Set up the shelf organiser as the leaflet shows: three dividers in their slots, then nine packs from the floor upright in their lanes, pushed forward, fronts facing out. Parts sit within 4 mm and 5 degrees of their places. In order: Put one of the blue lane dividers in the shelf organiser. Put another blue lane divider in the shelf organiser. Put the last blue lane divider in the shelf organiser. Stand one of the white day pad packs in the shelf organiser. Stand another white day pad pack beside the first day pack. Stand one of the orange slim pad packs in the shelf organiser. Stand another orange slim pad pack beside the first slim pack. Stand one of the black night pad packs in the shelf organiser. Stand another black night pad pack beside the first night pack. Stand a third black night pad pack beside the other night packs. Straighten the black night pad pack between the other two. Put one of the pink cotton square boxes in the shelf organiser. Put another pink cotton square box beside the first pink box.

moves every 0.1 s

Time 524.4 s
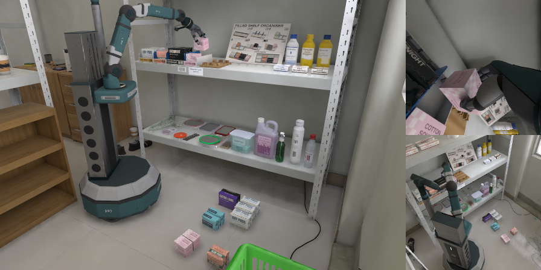C523 R497536766542591495552481583052t516513625i521580625m504579626e391490691

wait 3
R501499499
hold
hold
R500500500
hold
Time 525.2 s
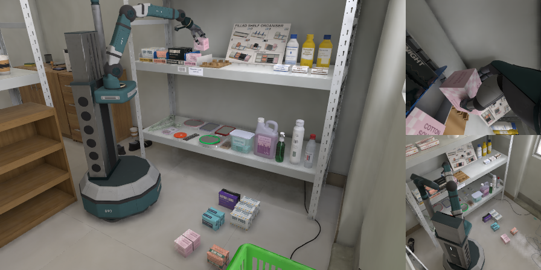C523 R497536766542591495552481583052t516513625i521580625m504579626e391490691

R500500500499499500500
R501504501495497502500
R503508503491495504500
R505512504489494505500
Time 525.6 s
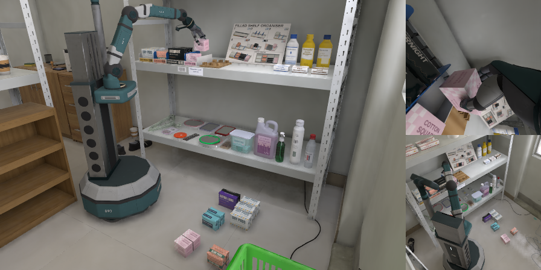C523 R498538766539591489548490587052t516513625i521580625m504579626e394491693

R503514504489494506500
R500513503493496504500
R498512502497499502500
R496512501500500501500
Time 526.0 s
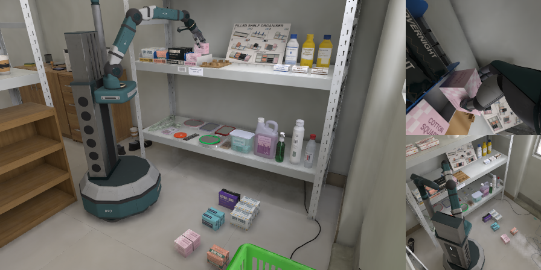C523 R498544767535592482544501590052t516513625i521580625m504579626e398494696

R496514500
R496518499
R496521498
R496522497
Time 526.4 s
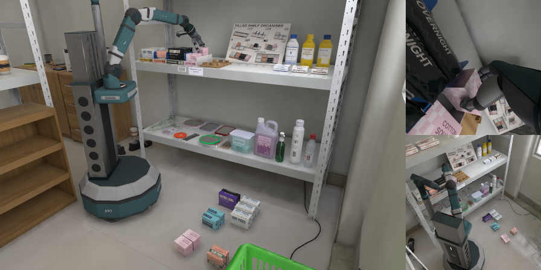C523 R496552767535592483544500590052t516513625i521580625m504579626e397494696

R497521497
R498517497
R498512498
R498508499
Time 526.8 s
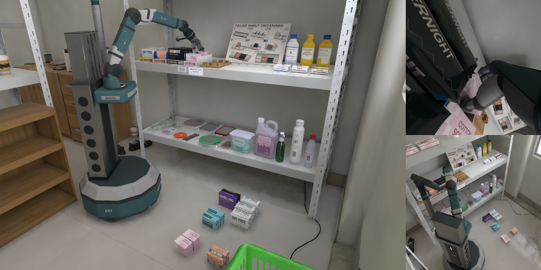C523 R495559766535592482544500590052t516513625i521580625m504579626e397494696

R499505500t500502499
Rt500499499i501501500m500501499
Rt500496500i501505500m500505500
Rt499493500i500507500m500509500
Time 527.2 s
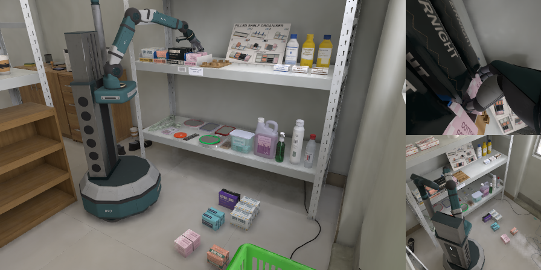C523 R495559766535592483544500590056t515511624i521583625m504581626e397494696

Rm500508500
Rt500496500
hold
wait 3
R500496500
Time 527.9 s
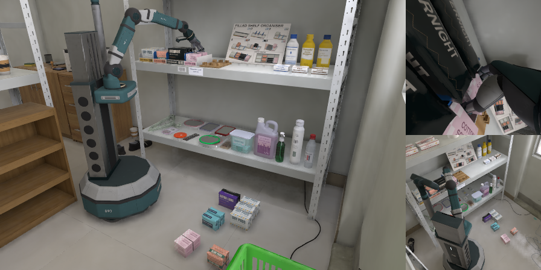C523 R495560766535592483544500590067t515506624i521587625m504588625e397494696

R500491500499500501500
R500486501498503506500
R501485502497506513500
R502488504494509519500
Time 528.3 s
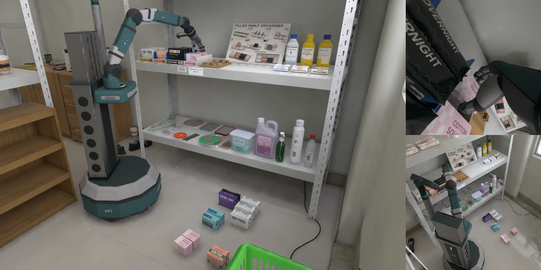C523 R495555766525594479548507588067t515506624i521587625m504588625e400495698

R503492504492510522500t500496500i500505500m500504500
R503499504491509521500
R502506502491508517500t500496500
R499507498494505511500
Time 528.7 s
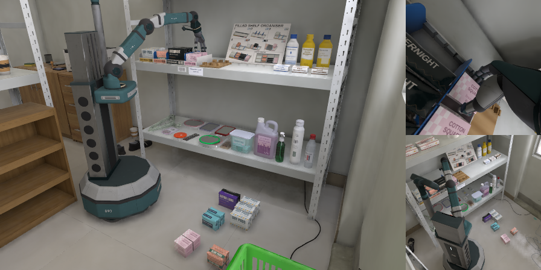C523 R495554767494594466553532578074t515502624i521592625m504592625e415511709

R497505494497503506500
R495501492
R496501492499500501500
R496501492
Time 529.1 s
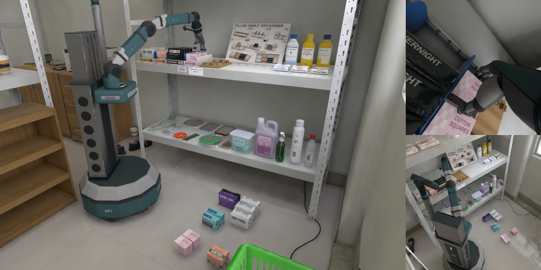C523 R493555764488592463553538576076t515501624i521592625m504592625e416511709

R496500493
R496499494
R497500495
hold
